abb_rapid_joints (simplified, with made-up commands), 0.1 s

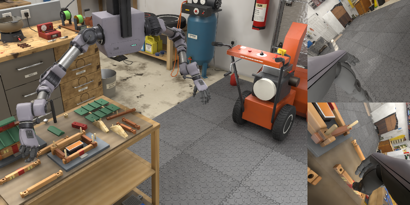R joints 18 54 66 50 -53 -46, 499 -734 820, 4 -47 -88, 95 28 -11, 21, tips 15 29 124, 22 65 125, 5 64 125, -11 40 66, -27 38 60. L joints -48 57 117 8 -30 50, 303 443 708, 0 0 -100, -100 0 0, 96, tips 15 12 123, 26 -105 124, 5 -106 125, -16 -106 122, -40 -102 103. Torso joints 374. Base. Camera 1783 -790 1755, -75 44 -49, 51 86 -1
T_ROB_R: MoveAbsJ [18.1,53.7,66.0,50.1,-53.5,-46.5], v10, fine, tool0;
T_ROB_R: g_MoveTo 20.7;
T_ROB_R: Set_thumb [14.5,28.9,124.4];
T_ROB_R: Set_index [22.0,64.8,125.1];
T_ROB_R: Set_middle [5.0,64.5,124.8];
T_ROB_R: Set_ring [-11.3,40.2,65.7];
T_ROB_R: Set_little [-27.0,37.5,59.6];
T_ROB_L: MoveAbsJ [-48.1,57.1,116.7,8.0,-29.6,50.1], v10, fine, tool0;
T_ROB_L: g_MoveTo 96.0;
T_ROB_L: Set_thumb [15.0,12.0,123.1];
T_ROB_L: Set_index [25.9,-105.4,124.4];
T_ROB_L: Set_middle [5.0,-106.2,125.3];
T_ROB_L: Set_ring [-16.1,-106.3,121.7];
T_ROB_L: Set_little [-39.7,-102.0,103.2];
Set_torso [374.2];
Set_base [0.0,0.0,0.0];

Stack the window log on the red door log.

T_ROB_R: MoveAbsJ [26.4,50.6,54.8,49.3,-52.8,-55.8], v500, fine, tool0;
T_ROB_R: g_MoveTo 20.9;
T_ROB_R: Set_thumb [14.6,28.6,124.4];
T_ROB_R: Set_index [22.0,65.0,125.2];
T_ROB_R: Set_middle [5.0,64.7,124.8];
T_ROB_R: Set_ring [-11.4,40.2,65.7];
T_ROB_R: Set_little [-27.1,37.8,60.2];
T_ROB_L: MoveAbsJ [-48.3,57.3,116.7,7.9,-29.5,50.4], v10, fine, tool0;
Set_base [0.1,0.1,0.0];
